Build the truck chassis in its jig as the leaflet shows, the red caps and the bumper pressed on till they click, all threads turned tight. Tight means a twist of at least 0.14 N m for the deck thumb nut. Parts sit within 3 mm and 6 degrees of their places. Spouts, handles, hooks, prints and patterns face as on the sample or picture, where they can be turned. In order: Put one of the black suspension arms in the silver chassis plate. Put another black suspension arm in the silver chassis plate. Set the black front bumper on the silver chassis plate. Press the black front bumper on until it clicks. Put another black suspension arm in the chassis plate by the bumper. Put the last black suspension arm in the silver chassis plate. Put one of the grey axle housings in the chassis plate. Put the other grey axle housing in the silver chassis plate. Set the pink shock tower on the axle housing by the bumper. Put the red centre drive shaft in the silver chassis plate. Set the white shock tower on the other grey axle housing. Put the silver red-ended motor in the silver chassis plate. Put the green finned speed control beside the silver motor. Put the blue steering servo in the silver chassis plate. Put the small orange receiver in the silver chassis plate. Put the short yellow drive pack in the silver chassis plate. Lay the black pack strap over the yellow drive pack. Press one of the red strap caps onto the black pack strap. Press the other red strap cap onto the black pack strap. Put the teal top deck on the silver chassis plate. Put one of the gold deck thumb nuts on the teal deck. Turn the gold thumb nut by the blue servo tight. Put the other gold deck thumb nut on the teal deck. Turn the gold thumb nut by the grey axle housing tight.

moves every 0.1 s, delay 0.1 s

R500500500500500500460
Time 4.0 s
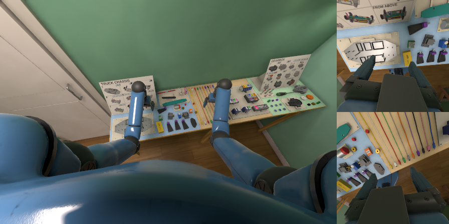C560 R579679365500600500599500489094e563637288 L456679360500600500599500489094e449646285

R501502497500500500460 L499502496
R502505491500500500460 L498504491
R504511481 L496509480
R507517471500499500500 L493515469
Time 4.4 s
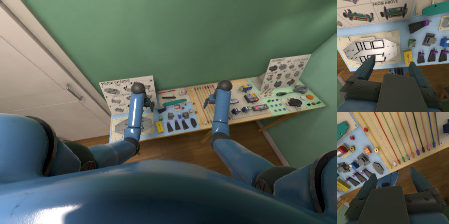C560 R579681362500600500599500489094e563638286 L455680357500600500599500489094e448646283

R511523460 L490521456
R514527449500499500460 L488523446
R515528443500498500462 L487524440
R515528442 L487524439
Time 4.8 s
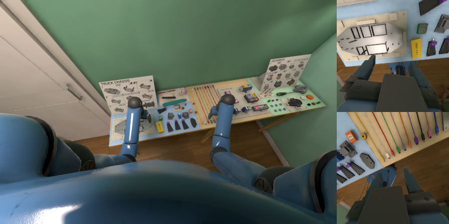C560 R584692343500600500600500491053e562646270 L451690337500600500599500489094e446651263

R515529443500499500500 L487525440
R515529444 L487525442
R513527451499499499500 L488524447
R511525459499499499500 L490522455
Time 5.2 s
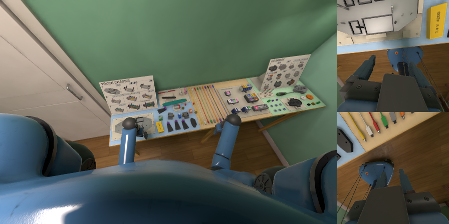C560 R591704318499600500600501492036e556651249 L445701311500600500599500489094e446649234

R508519470500499500500 L493516468
R505512481 L496511480
R503506491 L498506490
R501503498
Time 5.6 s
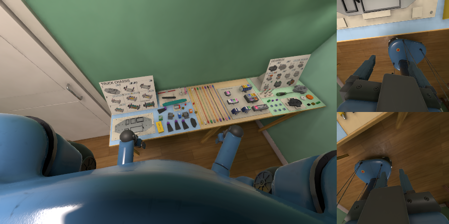C560 R594712306499600501600501494036e551651239 L442708298500600500599500489094e448645219

hold
hold
hold
B501504503
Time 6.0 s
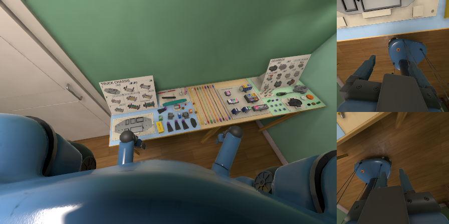C560 R594712306500600500600500494036e551651238 L442708297500600500599500489094e449644218

B504513512
B507525524
B510537535
B512548544
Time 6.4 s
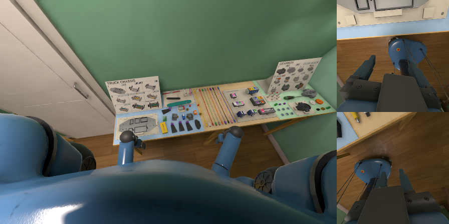C560 R593713306499600501600501494036e550651238 L441707298499600500599501489094e447644219

L494502502 B514555551
R496498500 B515558554
B515559556
B513557554
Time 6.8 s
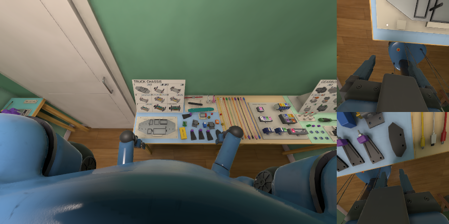C560 R595712305500600500600500494036e555651235 L442708297500600500599500489094e452644217

B512551549
B511544542
B509534533
B506523522
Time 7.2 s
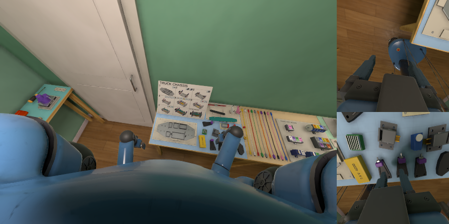C560 R595712305500600500600500494036e554651236 L443708297500600500599500489094e452644217

B503511511
hold
hold
hold
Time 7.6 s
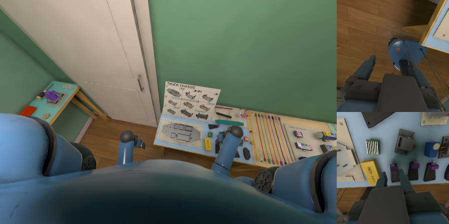C560 R595712306500600500600500494036e552651238 L442708297500600500599500489094e449644218

hold
hold
R497501501 B500500500
R499505500500499499500
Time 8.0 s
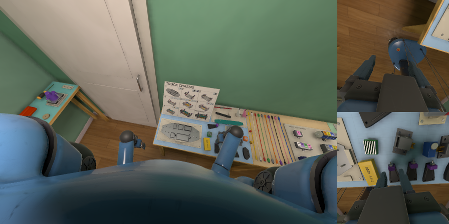C560 R594712306500600500600500494036e551651238 L442708298500600500599500489094e449644218

R502511499
R502516499
R501517499
R500516500
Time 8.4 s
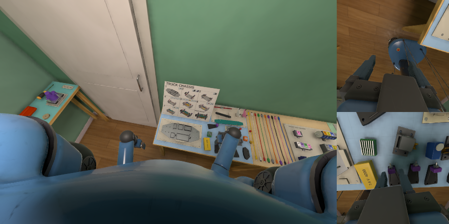C560 R594718306500600500600500494036e551651239 L442708298500600500599500489094e448644218

R499512501
R499507500
hold
hold
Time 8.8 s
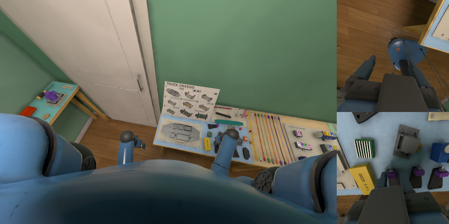C560 R594722305501600500600499494036e552651239 L442708297500600500599500489094e449644218

R500500500500500500464
R500500500
hold
hold
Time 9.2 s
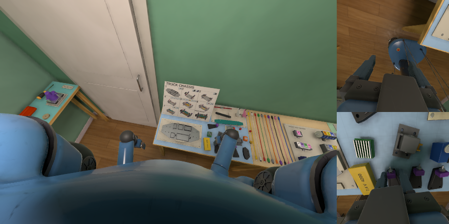C560 R594723306501600500600500494036e551651239 L442708298500600500599500489094e448644218

hold
hold
hold
hold
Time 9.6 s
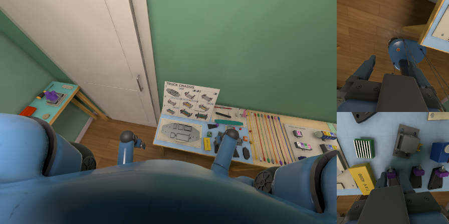C560 R594722306501600500600499494030e551651239 L442708298500600500599500489094e449644218

hold
hold
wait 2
R500495500
R499490500
